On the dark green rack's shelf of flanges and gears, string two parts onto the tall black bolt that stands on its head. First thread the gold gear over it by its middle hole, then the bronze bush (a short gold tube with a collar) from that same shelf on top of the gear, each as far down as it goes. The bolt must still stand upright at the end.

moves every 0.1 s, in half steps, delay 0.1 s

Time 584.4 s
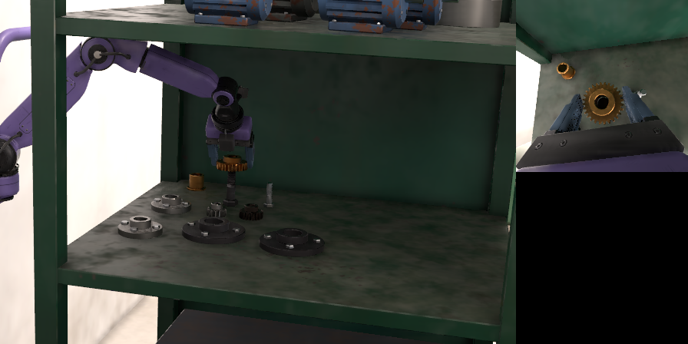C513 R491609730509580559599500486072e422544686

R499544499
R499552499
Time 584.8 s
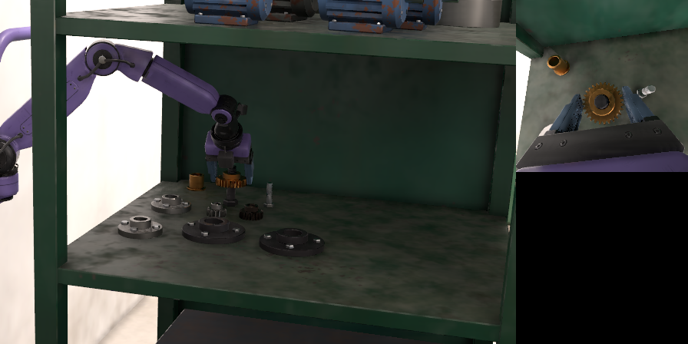C513 R491621729509580559599500486072e425547686

R499532499
R499522499
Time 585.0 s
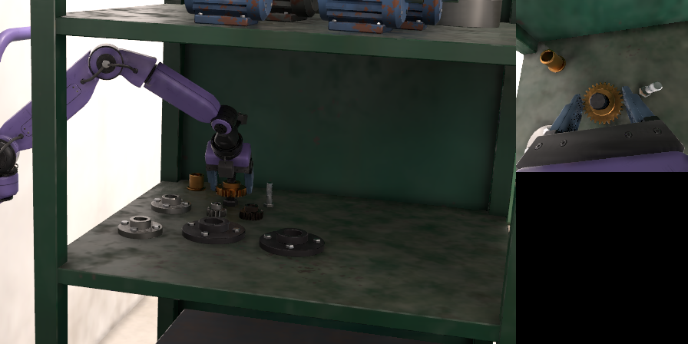C513 R491624729509580559599500486072e426548686

R500514500
hold
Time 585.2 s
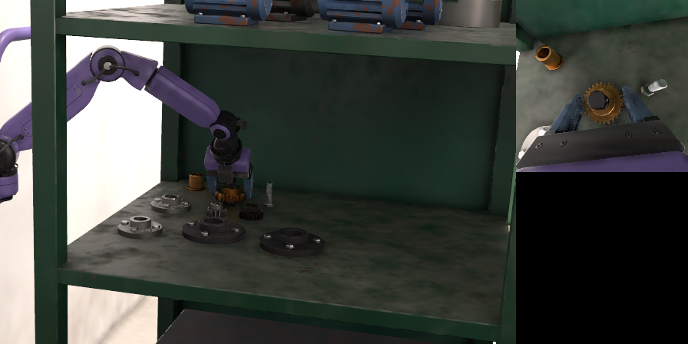C513 R491626729508580560599500486072e427549686

R500500500
hold
hold
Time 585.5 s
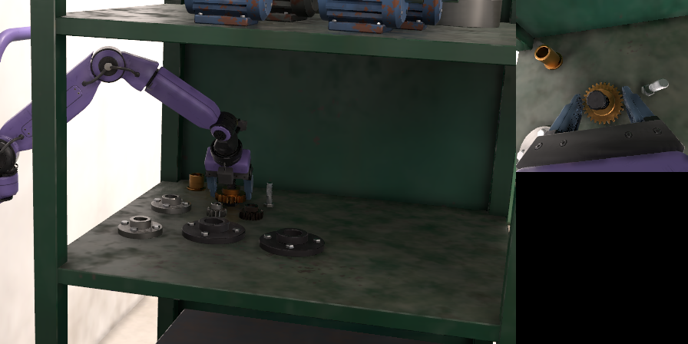C513 R491626729508580559599500486072e427549686

R500502500500500500516
hold
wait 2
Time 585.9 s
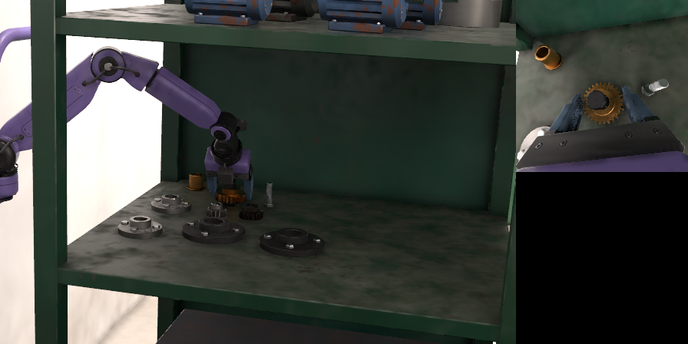C513 R491626729508580559599500486088e427549686

hold
hold
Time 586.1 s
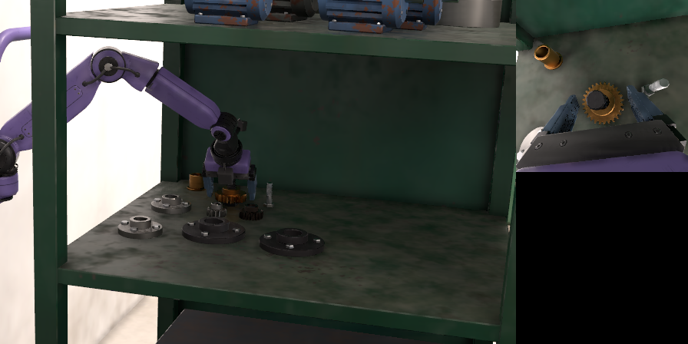C513 R491626729508580559599500486088e427549686

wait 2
R500492508
R502482521
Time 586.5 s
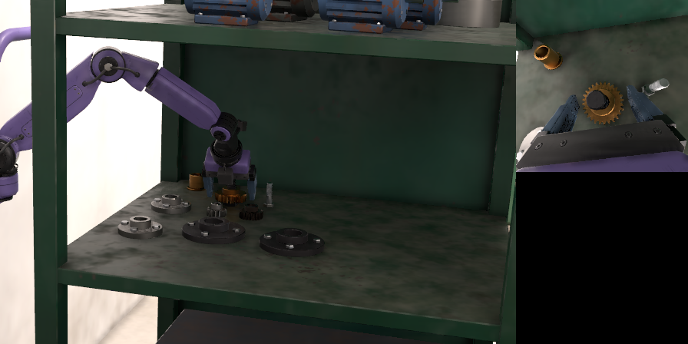C513 R491625730508580559599500486088e427549687

R500468538500498500500
R495458555501498501493
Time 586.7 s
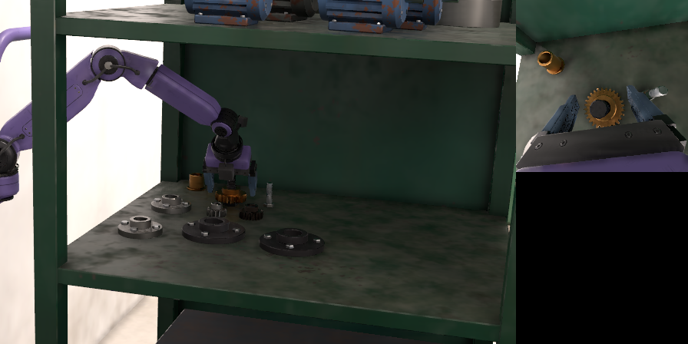C513 R491622734508580560599500486088e426548689

R479456573504498501500
R463460582504500501481
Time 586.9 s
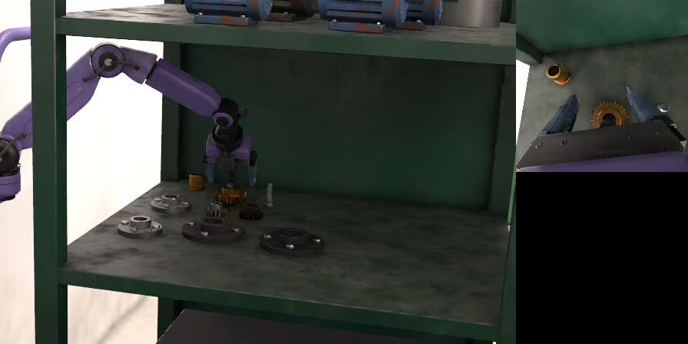C513 R488616744507579561599501487088e425546693

R444476582506500503500
R434492575506500503475
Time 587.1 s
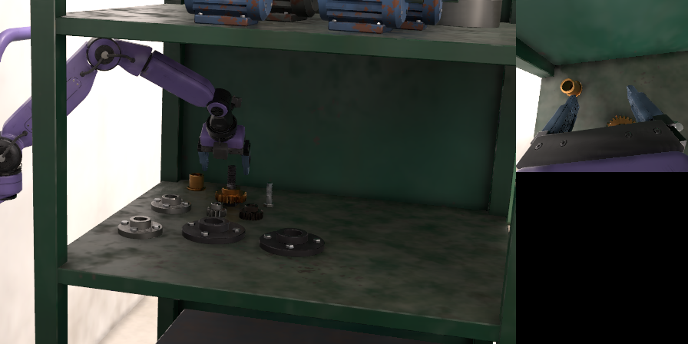C513 R484614751507578562599502487069e421543696

R432504560
R436512547503502497500e462482509
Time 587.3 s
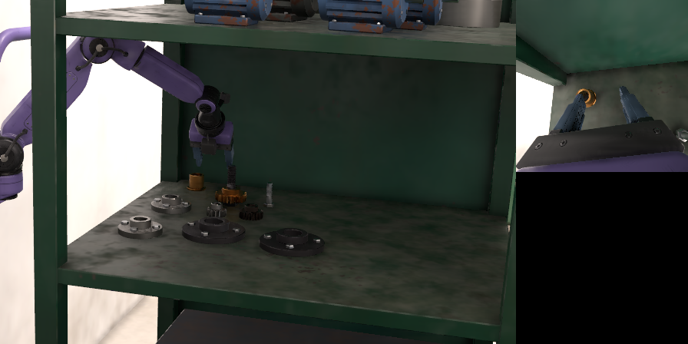C513 R474615759507577563599502487063e416540699

R453514528
R472510513500500497500
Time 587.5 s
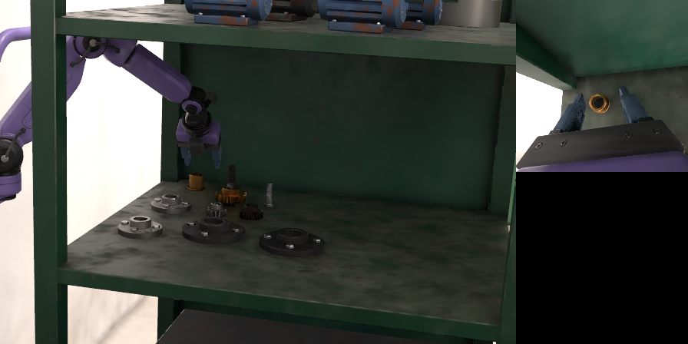C513 R470616761508577564599501486063e413539699

R488504508
hold
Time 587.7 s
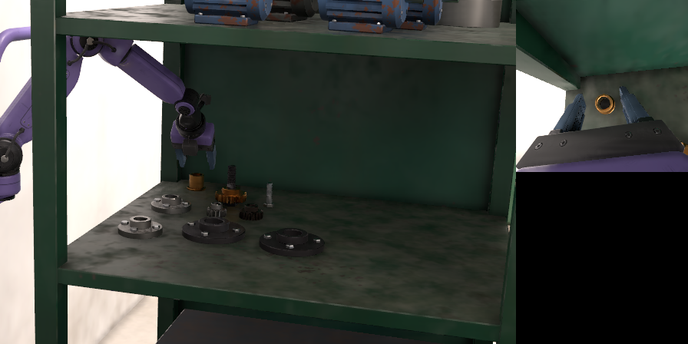C513 R469616762509577563599500486063e412538699

R500500500
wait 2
R501512499
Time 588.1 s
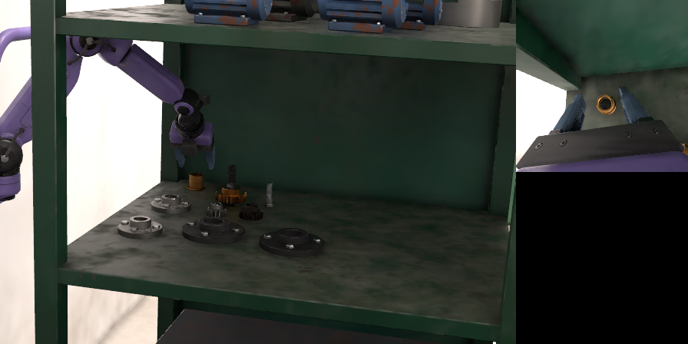C513 R469616762509577563599500486063e412538699

R501524499
R500538497
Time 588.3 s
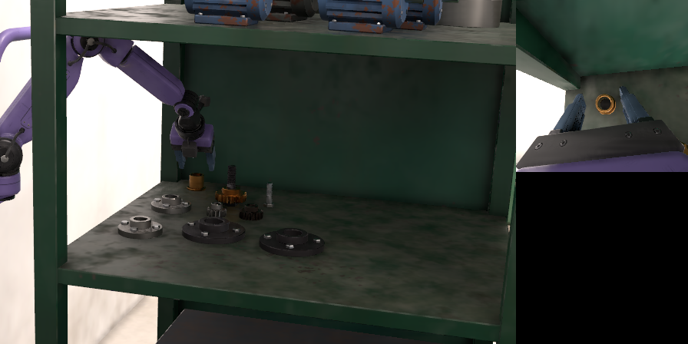C513 R469619762509577563599500486063e413539700

R500546497
R500538500
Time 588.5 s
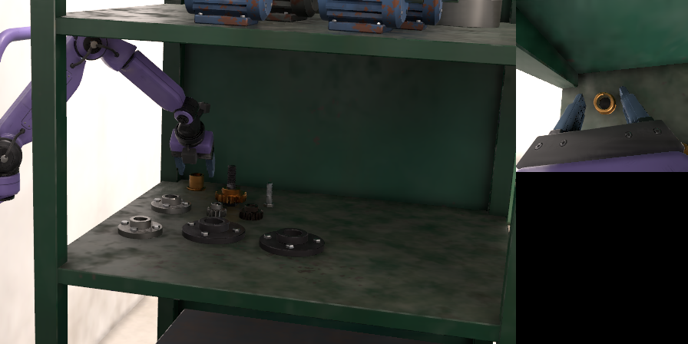C513 R469625761508577563599500486063e415541700

R500526500
R500512500
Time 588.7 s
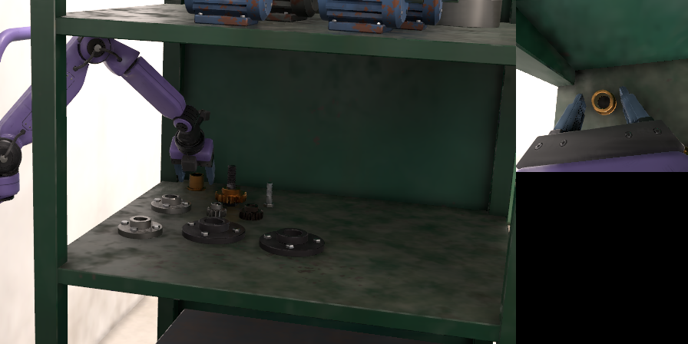C513 R469627761509577563599500486063e416542701

hold
hold
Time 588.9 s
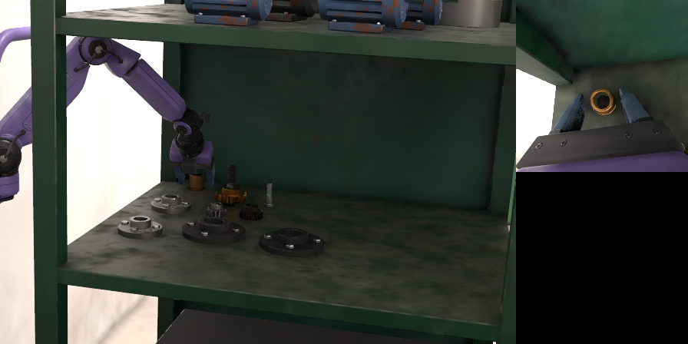C513 R469627762509577563599500486063e416542701

R500500500500500500460
R500500500500500500460
R500500500500500500460
hold
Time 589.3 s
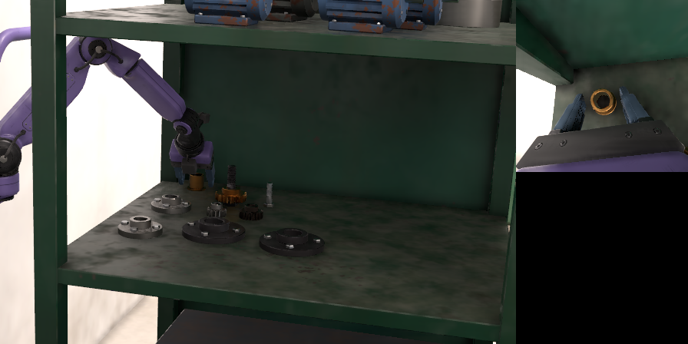C513 R469627762509577563599500486061e416542701

R500500500500500500475
hold
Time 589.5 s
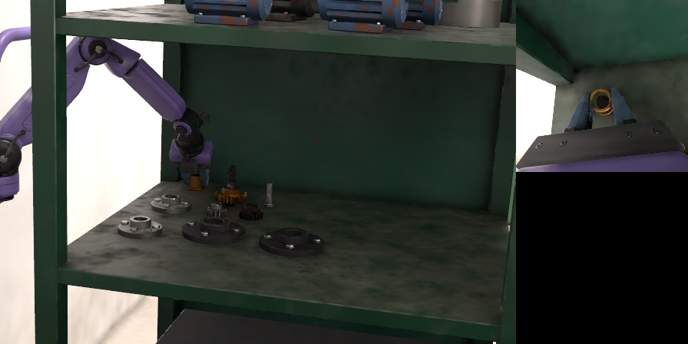C513 R469627762509577563599500486035e416542701

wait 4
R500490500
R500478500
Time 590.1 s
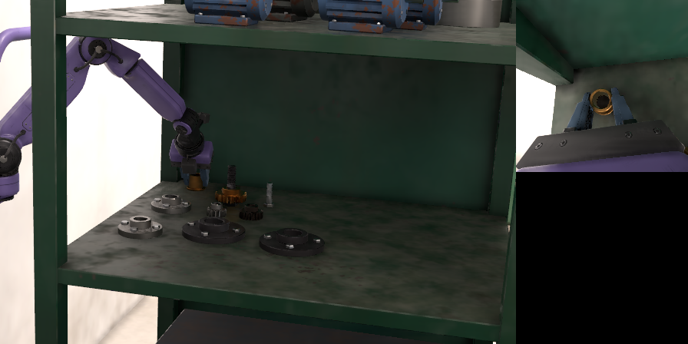C513 R469627761509577563599500486035e416542701

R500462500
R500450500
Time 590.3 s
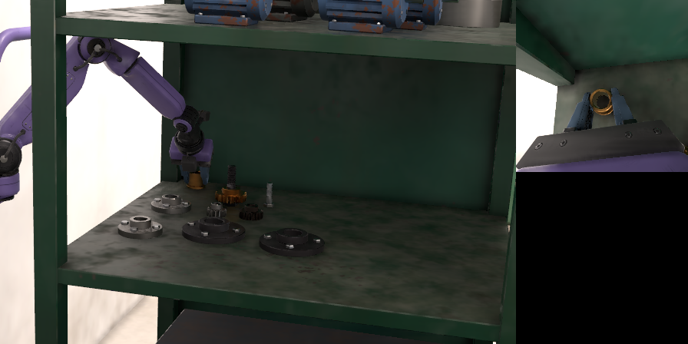C513 R469624762508577563599500486036e415540700

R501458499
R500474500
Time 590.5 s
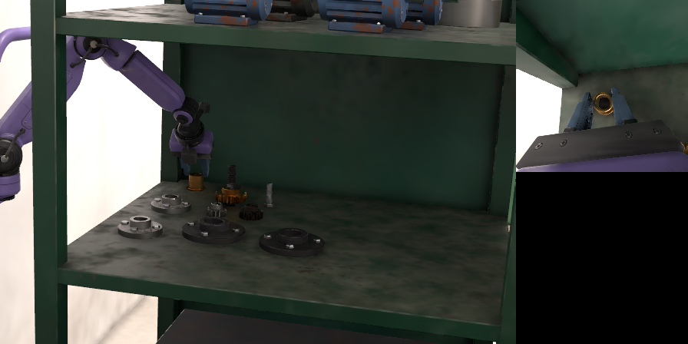C513 R469619761509577563599500486036e413538700

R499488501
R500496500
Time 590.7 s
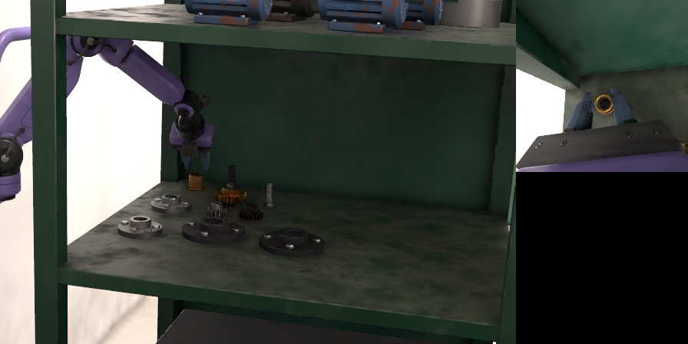C513 R469616762509577563599500486035e412538700

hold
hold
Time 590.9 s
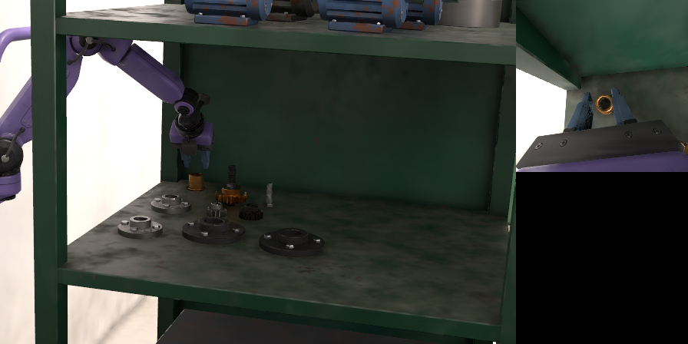C513 R469616762509577563599500486035e412538699

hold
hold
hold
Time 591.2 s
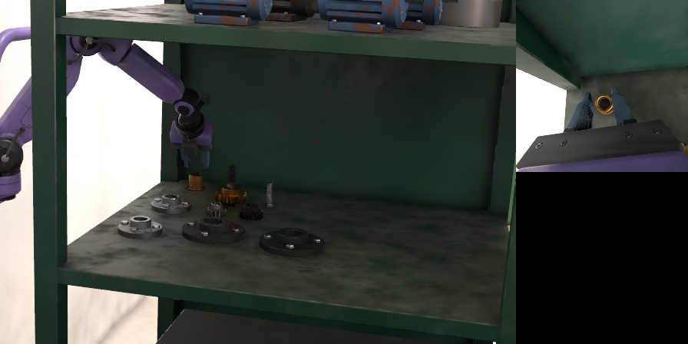C513 R469616761509577563599500486021e412538699

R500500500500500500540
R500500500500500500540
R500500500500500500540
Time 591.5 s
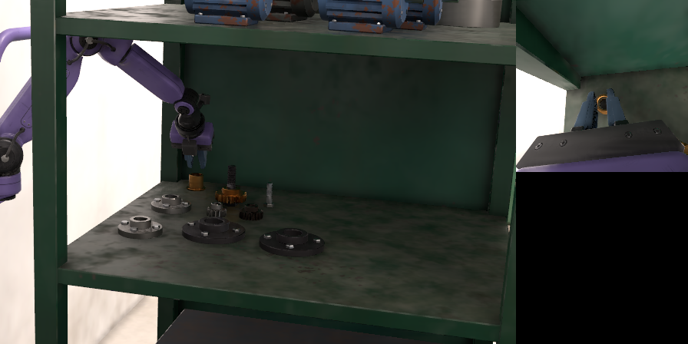C513 R469616761509577563599500486021e412538699

R500500500500500500540
R500500500500500500527
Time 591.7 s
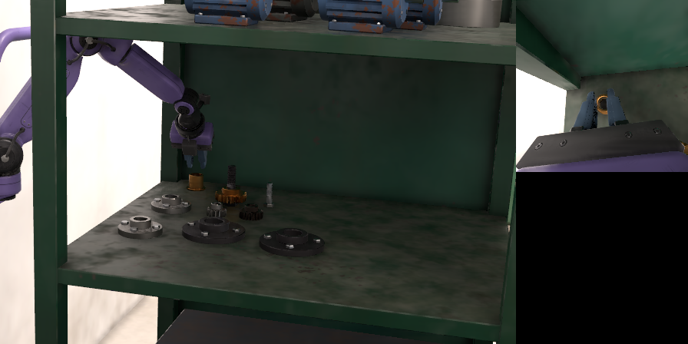C513 R469616761509577563599500486050e412538699

hold
hold
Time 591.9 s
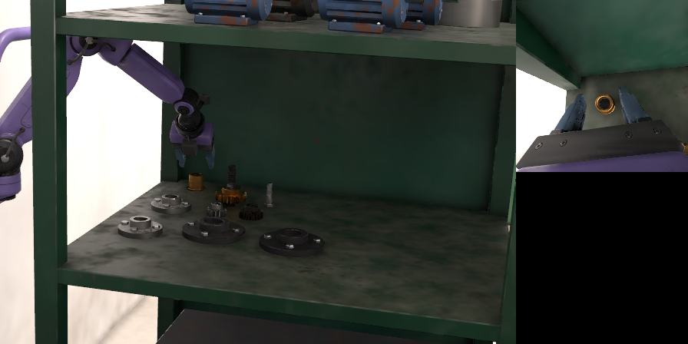C513 R469616761509577563599500486062e412538699

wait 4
R500512500
R499524499
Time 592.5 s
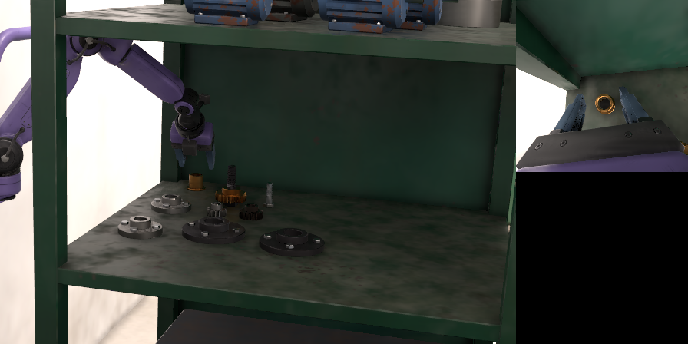C513 R469618761509577563599500486062e412538700

R499538499
R499546499
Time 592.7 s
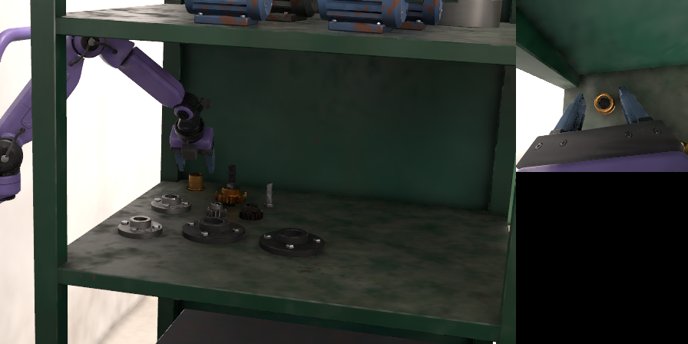C513 R469623761509577563599500486062e414540700

R500540500
R500526500
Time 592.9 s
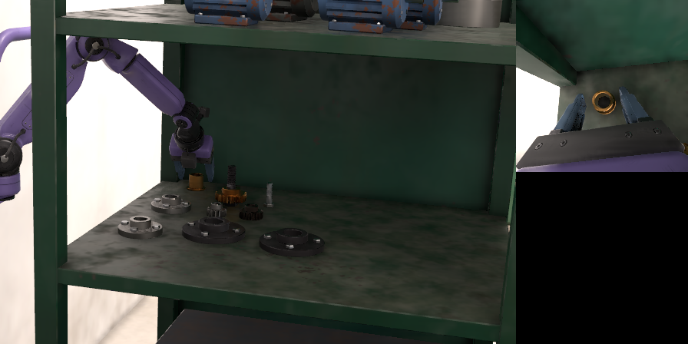C513 R469626761508577564599500487062e416541701

R501514499
hold
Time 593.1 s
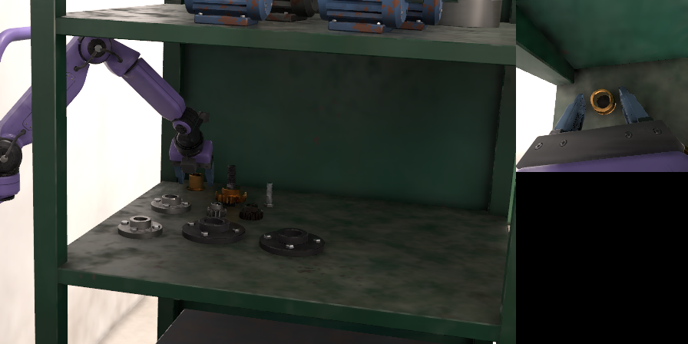C513 R469628761509577564599500486062e416542701

R500500500
R500498500500500500460
R500500500500500500460
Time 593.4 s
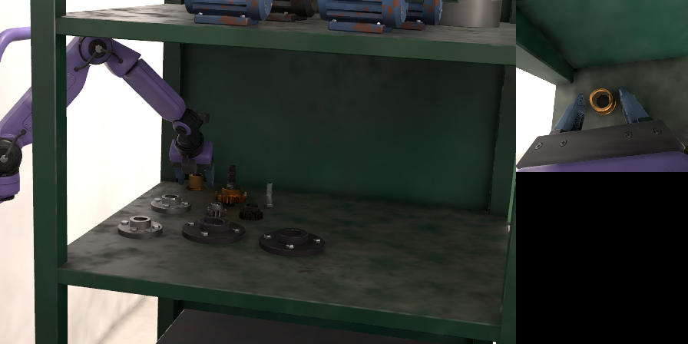C513 R469627761509577564599500486062e416542701

R500500500500500500460
hold
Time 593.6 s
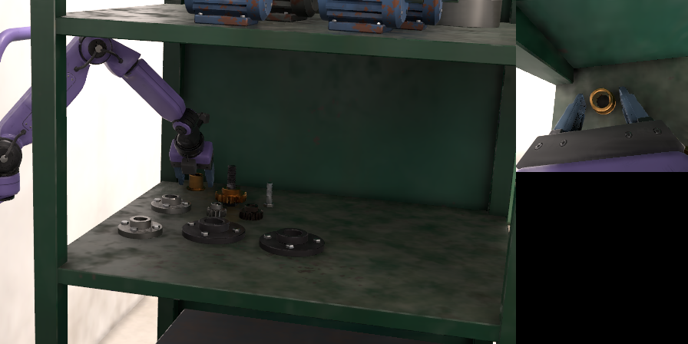C513 R469628761509577564599500486041e416542701

R500500500500500500479
hold
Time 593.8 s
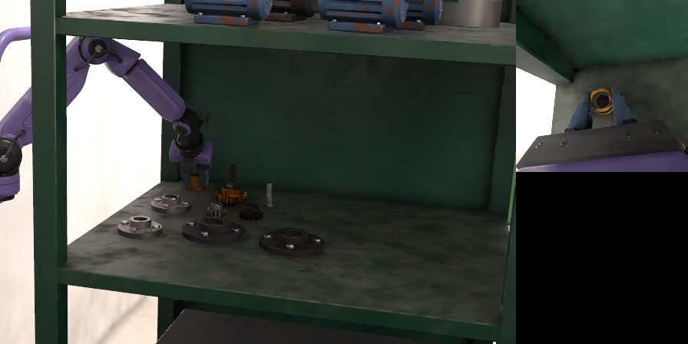C513 R469627761509577564599500486035e416542701

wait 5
R500490500
R500478500
R500460500
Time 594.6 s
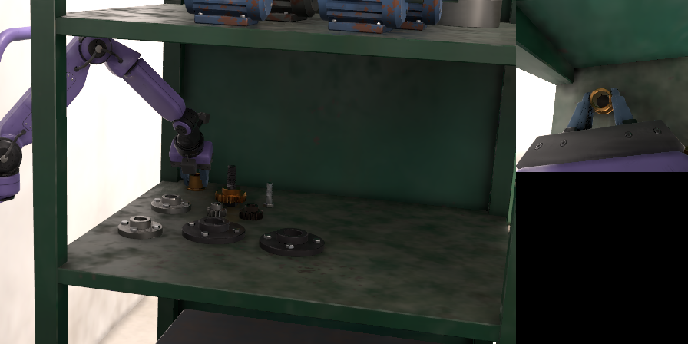C513 R469626761509577563599500486035e416541701

R500450500
R499456501
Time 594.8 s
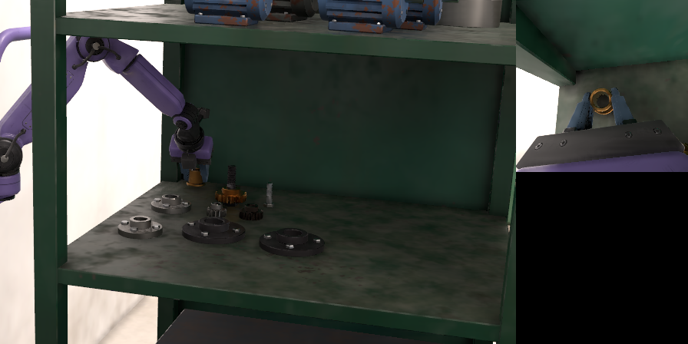C513 R469620761509577563599500486035e413539700

R500470500
R501484499
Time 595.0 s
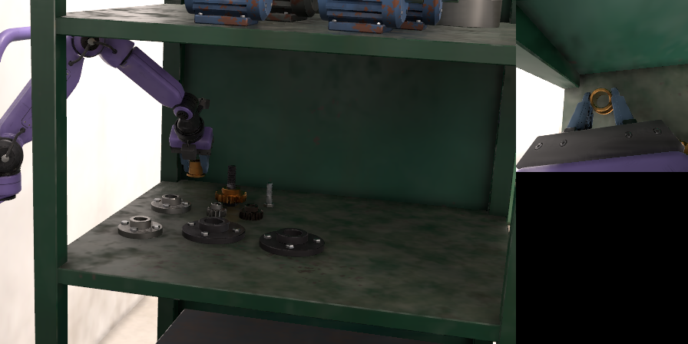C513 R469617761509577563599500486035e412538699

hold
hold
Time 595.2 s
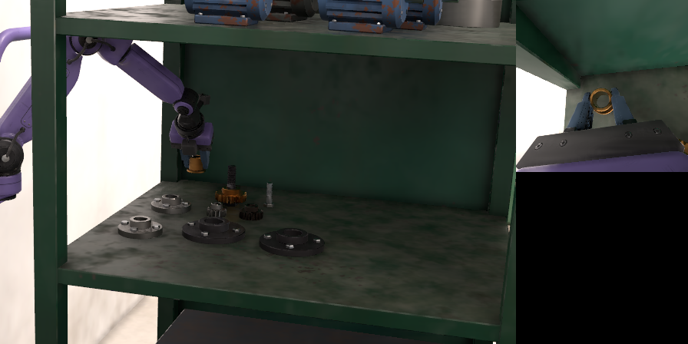C513 R469616761509577563599500486035e412537699

R507496498501498501500
R517490491503496503500
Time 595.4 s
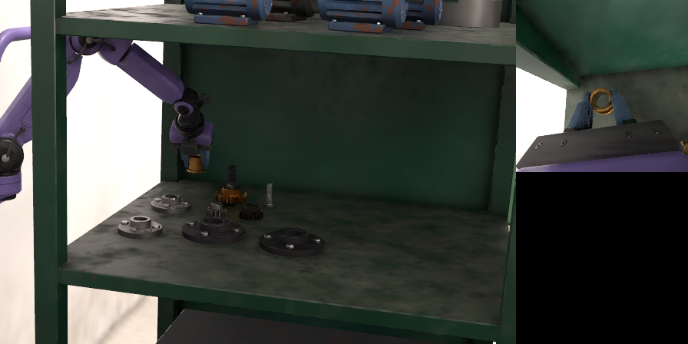C513 R469616761508577564599500487035e412538699

R532480480505492507500
R545468468506490508500
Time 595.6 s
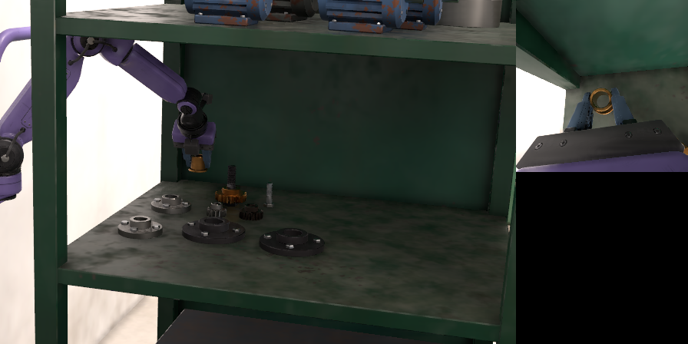C513 R471615760506576565599502489035e415539698

R556456454506490508500
R560448441505492507500
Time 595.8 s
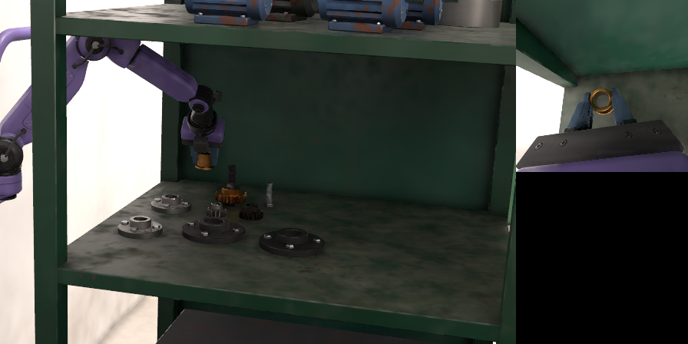C513 R477611756500575567600506493035e419542696

R556448427501496501500
R547456419498500496500
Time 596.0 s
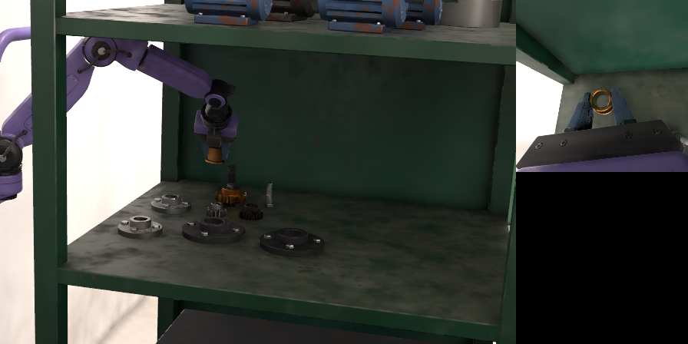C513 R484605749497574567600508496035e423544693

R536474416497500492500
R525490422495500490500
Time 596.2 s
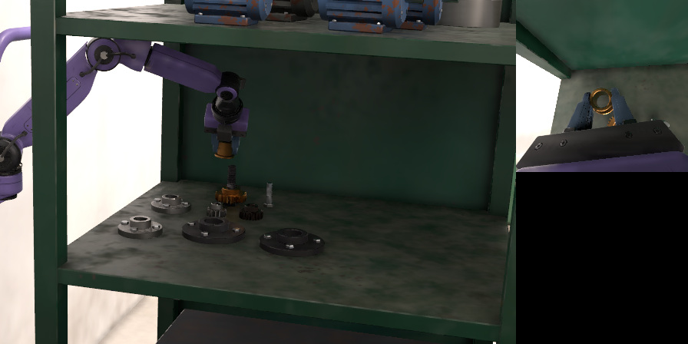C513 R488601739499575567600506496035e424545689

R513502444494502492500
R507506469497502494500
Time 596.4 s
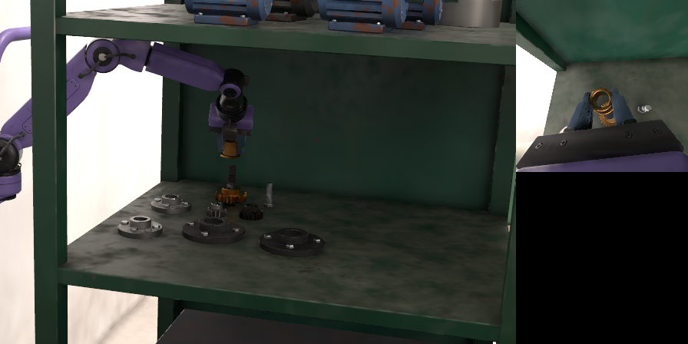C513 R491600730502576565600501495035e424544686

R502508486
R501508496
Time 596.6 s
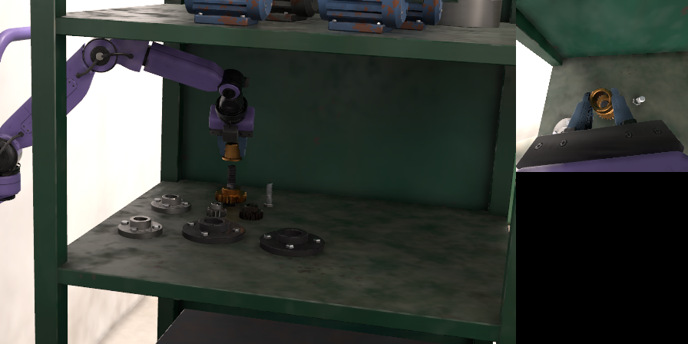C513 R491601729503576564600500495035e424544685

R500506500
R499504501
